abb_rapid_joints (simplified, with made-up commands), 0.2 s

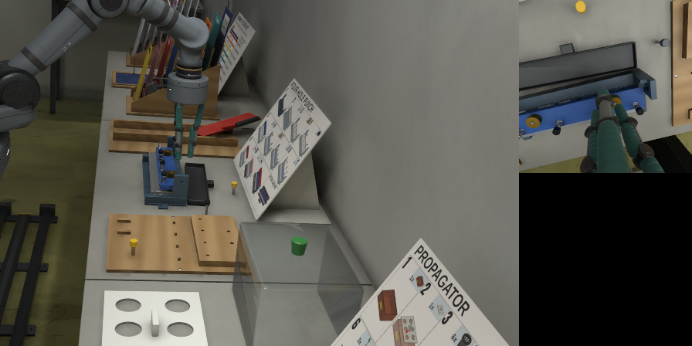R joints -48 28 37 84 -19 70 -30, 562 254 106, 0 0 -100, 50 -87 0, 25. Torso joints 711. Base. Camera 392 -1521 742, 19 92 -35, 98 -16 12
MoveAbsJ [-47.6,28.3,36.9,83.5,-19.2,69.9,-29.9], v10, fine, tool0;
g_MoveTo 25.5;
Set_torso [710.8];
Set_base [0.0,0.0,0.0];

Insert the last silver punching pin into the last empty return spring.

MoveAbsJ [-43.3,29.2,37.4,83.7,-19.2,69.2,-34.6], v300, fine, tool0;
